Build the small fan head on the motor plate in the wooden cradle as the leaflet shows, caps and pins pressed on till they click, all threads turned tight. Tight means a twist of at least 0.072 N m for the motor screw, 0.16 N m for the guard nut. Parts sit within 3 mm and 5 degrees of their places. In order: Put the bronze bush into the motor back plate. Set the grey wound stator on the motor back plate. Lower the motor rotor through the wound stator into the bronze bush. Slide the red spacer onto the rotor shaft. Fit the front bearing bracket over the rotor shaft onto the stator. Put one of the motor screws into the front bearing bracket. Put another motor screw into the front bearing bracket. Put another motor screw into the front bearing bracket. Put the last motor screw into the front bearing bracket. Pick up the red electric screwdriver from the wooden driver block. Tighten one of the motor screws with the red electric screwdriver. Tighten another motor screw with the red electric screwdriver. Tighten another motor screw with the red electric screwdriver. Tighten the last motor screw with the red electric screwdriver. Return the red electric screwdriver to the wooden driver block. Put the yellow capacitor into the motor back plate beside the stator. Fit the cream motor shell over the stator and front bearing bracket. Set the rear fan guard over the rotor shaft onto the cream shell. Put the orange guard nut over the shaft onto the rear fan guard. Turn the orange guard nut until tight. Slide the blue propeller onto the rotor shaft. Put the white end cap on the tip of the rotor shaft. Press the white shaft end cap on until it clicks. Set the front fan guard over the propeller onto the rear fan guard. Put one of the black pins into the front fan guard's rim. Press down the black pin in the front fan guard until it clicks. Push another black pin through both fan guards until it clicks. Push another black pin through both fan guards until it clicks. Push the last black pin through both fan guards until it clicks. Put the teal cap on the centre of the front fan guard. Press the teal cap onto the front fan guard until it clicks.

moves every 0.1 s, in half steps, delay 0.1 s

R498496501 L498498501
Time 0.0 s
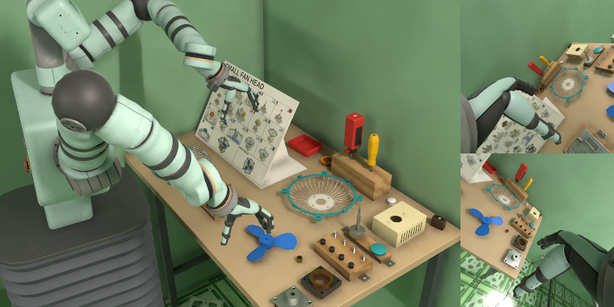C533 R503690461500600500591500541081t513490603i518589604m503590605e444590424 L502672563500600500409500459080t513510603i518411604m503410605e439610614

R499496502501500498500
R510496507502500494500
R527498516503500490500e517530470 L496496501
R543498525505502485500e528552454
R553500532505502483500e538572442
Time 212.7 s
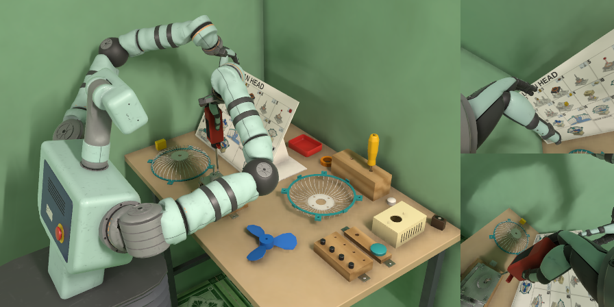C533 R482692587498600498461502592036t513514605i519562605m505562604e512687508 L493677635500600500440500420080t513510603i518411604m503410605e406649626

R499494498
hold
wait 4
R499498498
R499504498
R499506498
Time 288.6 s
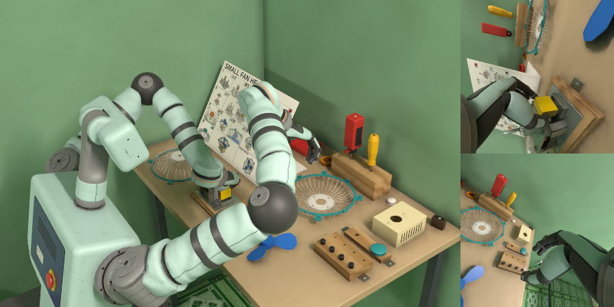C533 R536677510500600500598500522044t513511605i520567606m505567605e515650431 L488737564471584546416500446019t512483604i512439605m505462552e438658576

L498504501497500497500
L498506501497498497500
L498504501
L498502499
L498502499
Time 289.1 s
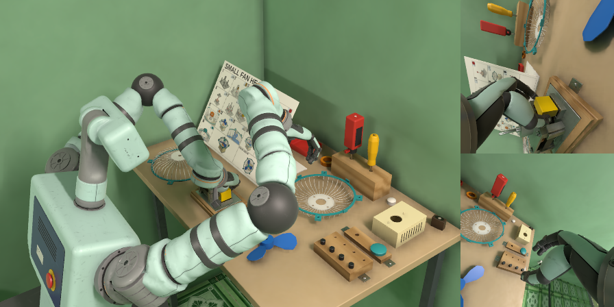C533 R536677510500600500598500522044t513511605i520567606m505567605e515650431 L488739565471585544416500445019t512483604i512439605m505462552e438659577

L498502499
L498502499
L498502499
L498506499
L498506499
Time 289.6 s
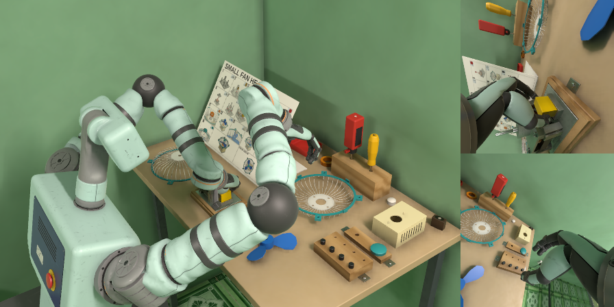C533 R536677510500600500598500522044t513511605i520567606m505567605e515650431 L488741565471585544416500445019t512483604i512439605m505462552e438660577

L498504499
L498502499
L498502499
hold
hold
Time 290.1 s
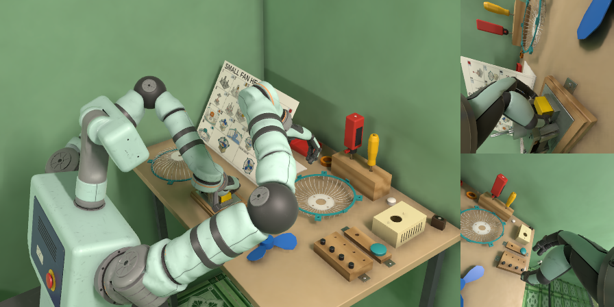C533 R536677510500600500598500522044t513511605i520567606m505567605e515650431 L488743565471585544416500445020t512483604i512438605m505462552e439661577

L498498499
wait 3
Lt501495499i501505499
Lt501500500i500501500
Lt500501500i500499500
Lt500501500i500498500
Lt500502500i500498500
Lt500503500i500497500
Lt500505500i500495500m500501504
Lt500503500i500496500m500500505
Lm500500506
Lm500500505
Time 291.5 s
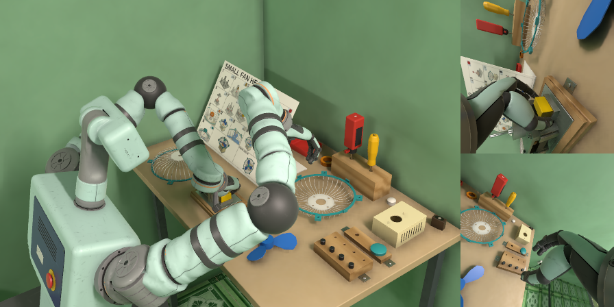C533 R536677510500600500598500522044t513511605i520567606m505567605e515650431 L488743565471585544416500445028t512488604i512433605m505463556e439661577

Lm500500504
Lm500500503
Lm500500502
Lt501500500
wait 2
L498478499
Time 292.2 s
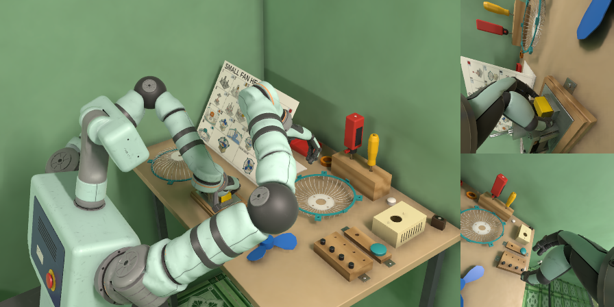C533 R536677510500600500598500522044t513511605i520567606m505567605e515650431 L488743565471585544416500445028t513489604i512432605m505463562e439661577

L498454501
L494428507498500499500e466468511
L489406516497498497500e449462518
L485398531492492491500
L478400548487488488500
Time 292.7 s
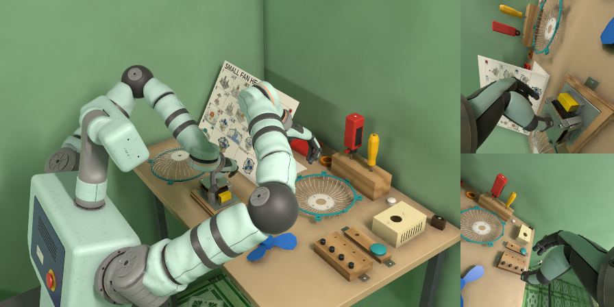C533 R536677509500600500598500522044t513511605i520567606m505567605e515650431 L486723568473587540418501443028t513489604i512432605m505463562e427651581

L474404559482486484500
L473408565480482482500
L469410568480482482500
L469412570480482482500
L469414570480482482500
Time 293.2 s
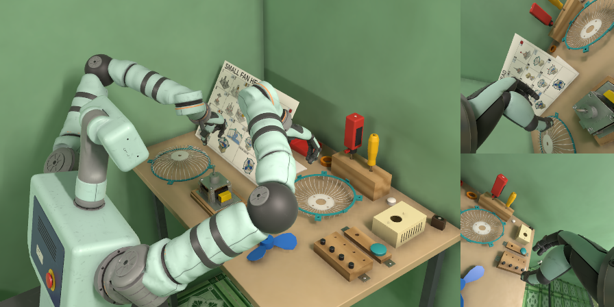C533 R536677510500600500598500522044t513511605i520567606m505567605e515650431 L479698586485597519428502431028t513489604i512432605m505463562e400649591

L468414568480482482500
L471418564482484482500
L472428559484486483500
L480446540489490488500
L489466524493492494500
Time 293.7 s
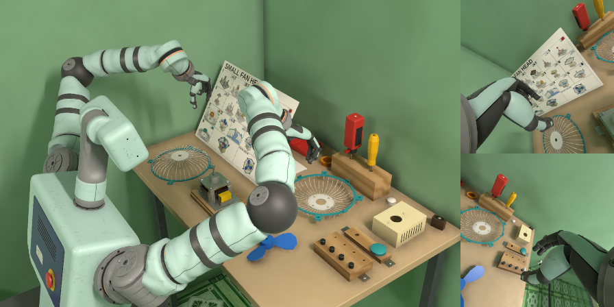C533 R535677510500600500598500522044t513511605i520567606m505567605e515650431 L472679602499600501438500422028t513489604i512432605m505463562e385651593

L495482509
hold
hold
hold
hold
hold
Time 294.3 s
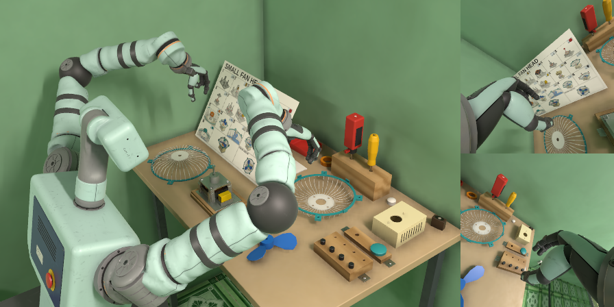C533 R536677510500600500598500522044t513511605i520567606m505567605e515650431 L472677603499600500439500420028t513489604i512432605m505463562e385651593

hold
L501496496
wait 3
Rt500499500i500503499m500501500
Rt500489500i500514498m500508500
Rt498474496i499525494m499519497
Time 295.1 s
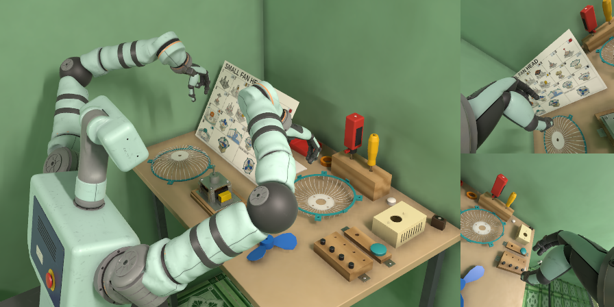C533 R536677510500600500598500522049t513508605i520571605m505569605e515650431 L472677603499600500439500420028t513489604i512432605m505463562e385651593

Rt499467491i498533489m499534491
Rt498470486i498529486m498532488
Rt500480487i499519489
Rt501490491m499512492
hold
